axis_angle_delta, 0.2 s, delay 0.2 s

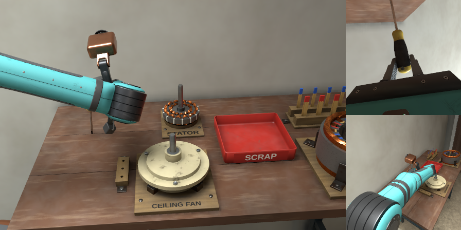R 342 373 175, -78 58 -24, -59 -81 0, 33. Camera 841 -394 639, -26 80 -53, 95 30 -3

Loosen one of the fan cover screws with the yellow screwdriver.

position: -0.1 0.0 -0.2; rotation: -0.61 -0.80 0.00 18.4; gripper: 3.0
